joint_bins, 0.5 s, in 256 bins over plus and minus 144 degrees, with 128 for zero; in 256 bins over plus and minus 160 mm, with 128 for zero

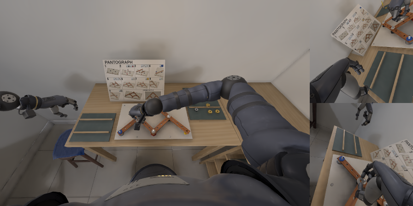R joints 76 25 -102 115 40 -55 55, 422 45 98, 0 0 -100, 64 77 0, 8, tips 18 30 107, 18 62 108, 7 45 63, -10 42 56, -22 41 51. L joints 97 81 -114 95 115 -42 -43, 502 412 151, 0 0 -100, -74 68 0, 41, tips 15 -19 124, 24 -75 125, 6 -75 125, -10 -40 65, -21 -39 59. Torso joints 737. Base. Head -9 53. Camera 124 -11 640, 60 -9 -80, -15 -99 0

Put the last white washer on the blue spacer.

125 113 129 121 125 121 135 0 128 128 128 128 128 128 128 128 128 128 128 128 128 128 128 128 128 128 128 128 128 128 110 128 128 128 128 128 128 128 128 128 128 128 128 128 128 128 128 128 128 128 128 128
